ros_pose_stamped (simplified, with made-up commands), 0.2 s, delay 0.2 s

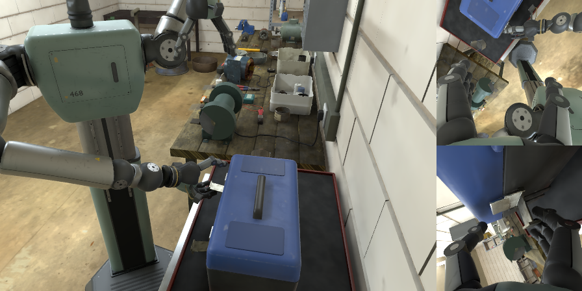R 366 291 1090, -21 89 -40, -9 -43 -90, 80, tips 0 -49 145, 23 47 146, 0 49 146, -23 47 147. L 290 291 1455, 0 0 -100, 0 -100 0, 126, tips 0 76 145, 23 -74 147, 0 -74 147, -23 -74 147. Camera 1087 12 1687, -79 31 -53, 37 93 0
right_pose: {position: {x: 0.3656, y: 0.2908, z: 1.0895}, orientation: {x: -0.837, y: -0.021, z: 0.114, w: 0.535}}
right_gripper: {position: 0.0804}
right_thumb: {thumb_x: 0.0000, thumb_y: -0.0494, thumb_z: 0.1447}
right_index: {index_x: 0.0230, index_y: 0.0474, index_z: 0.1463}
right_middle: {middle_x: 0.0000, middle_y: 0.0487, middle_z: 0.1462}
right_ring: {ring_x: -0.0230, ring_y: 0.0466, ring_z: 0.1467}
left_pose: {position: {x: 0.2900, y: 0.2914, z: 1.4552}, orientation: {x: 1.000, y: 0.000, z: -0.001, w: 0.002}}
left_gripper: {position: 0.1261}
left_thumb: {thumb_x: 0.0000, thumb_y: 0.0757, thumb_z: 0.1449}
left_index: {index_x: 0.0230, index_y: -0.0741, index_z: 0.1465}
left_middle: {middle_x: 0.0000, middle_y: -0.0741, middle_z: 0.1465}
left_ring: {ring_x: -0.0230, ring_y: -0.0741, ring_z: 0.1465}

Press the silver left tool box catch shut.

right_pose: {position: {x: 0.3712, y: 0.3009, z: 1.1143}, orientation: {x: -0.868, y: 0.036, z: 0.146, w: 0.473}}
right_gripper: {position: 0.0779}
right_thumb: {thumb_x: 0.0000, thumb_y: -0.0492, thumb_z: 0.1448}
right_index: {index_x: 0.0230, index_y: 0.0470, index_z: 0.1463}
right_middle: {middle_x: 0.0000, middle_y: 0.0464, middle_z: 0.1472}
right_ring: {ring_x: -0.0230, ring_y: 0.0469, ring_z: 0.1467}
left_pose: {position: {x: 0.2895, y: 0.2921, z: 1.4552}, orientation: {x: 1.000, y: 0.000, z: -0.001, w: 0.002}}
